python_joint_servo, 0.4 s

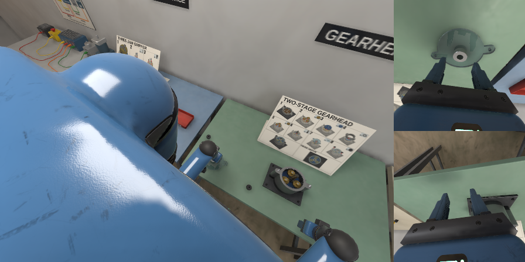R joints 0 -8 117 0 -91 -21, 445 -215 92, 31 0 -95, -35 93 -11, 50. L joints 12 -22 121 -1 -78 2, 366 277 53, 33 8 -94, -24 97 0, 62. Torso joints 819. Base. Head 52 57. Camera 73 56 852, 34 43 -84, 79 -61 0
right.servo_j([0.001, -0.146, 2.039, 0.002, -1.580, -0.372])
right.gripper.move(0.050)
left.servo_j([0.203, -0.391, 2.105, -0.013, -1.364, 0.038])
left.gripper.move(0.062)
torso.move(0.819)
base.move(0.000, 0.000, 0.000)
head.move(0.910, 0.991)

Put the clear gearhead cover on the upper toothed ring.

left.servo_j([0.200, -0.396, 2.048, -0.015, -1.302, 0.042])
left.gripper.move(0.048)
